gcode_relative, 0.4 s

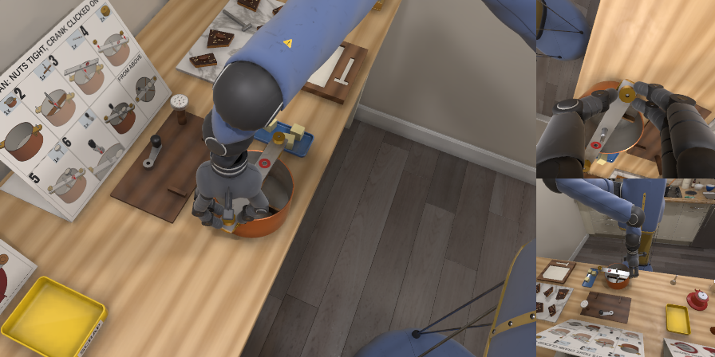R 695 104 114, 0 0 -100, 89 46 0, 24, tips 0 -24 176, 15 22 178, -15 22 178. Camera 467 454 901, 22 -49 -84, -86 -50 7

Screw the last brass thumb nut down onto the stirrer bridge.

G91 G1 X0.0 Y0.2 Z0.0 A0.0 B0.0 C0.0 S35.9
M100 (index) 0.0 0.9 0.0
M100 (middle) 0.0 1.2 0.0
